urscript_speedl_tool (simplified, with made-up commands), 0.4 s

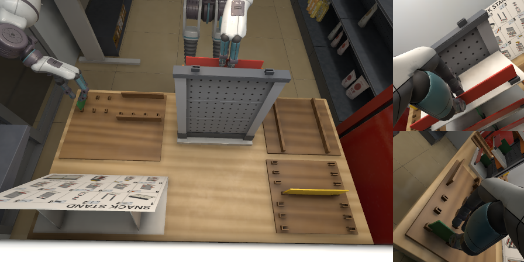R -447 702 519, 2 96 -26, 100 -3 -1, 15, tips 22 40 153, 30 76 155, 6 76 155. L 108 471 496, 0 99 -13, 4 13 99, 0, tips 21 -48 153, 29 -67 154, 5 -68 154. Base. Camera 1639, 4 89 46, 100 -4 0

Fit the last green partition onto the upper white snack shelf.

right: speedl(in_tool([0.005, -0.002, 0.024, 0.00, 0.00, 0.00]), a=5)
right: rq_move(222)
right: set_thumb([0.000, 0.000, 0.000])
right: set_index([0.000, 0.000, 0.000])
right: set_middle([0.000, 0.000, 0.000])
left: speedl(in_tool([0.001, 0.003, 0.020, 0.00, 0.00, 0.00]), a=5)
left: rq_move(255)
left: set_thumb([0.000, 0.000, 0.000])
left: set_index([0.000, 0.000, 0.000])
left: set_middle([0.000, 0.000, 0.000])
set_base([0.000, 0.000, 0.000])
